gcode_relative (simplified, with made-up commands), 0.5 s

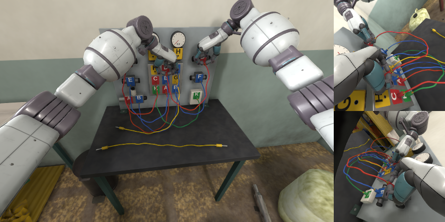R 960 -229 313, 29 2 -96, -5 100 0, 0, tips 24 43 133, 27 70 136, 9 56 79. L 946 -32 265, 29 3 -96, -11 99 0, 0, tips 24 -43 133, 27 -71 136, 9 -56 78. Base. Head -3 38. Camera 255 -4 556, 79 -3 -62, -4 -100 0

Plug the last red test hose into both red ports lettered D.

T1 G91 G1 X10.5 Y1.0 Z3.3 A-0.1 B4.7 C0.1 S0.3
T1 M100 (thumb) 0.3 5.3 -3.3
T1 M100 (index) 1.3 -4.4 -3.5
T2 G91 G1 X10.8 Y0.9 Z2.4 A-0.5 B4.4 C-0.3 S0.2
T2 M100 (thumb) 0.2 -5.3 -2.3
T2 M100 (index) 0.9 4.3 -1.8
M100 (base) -0.3 0.1 0.0
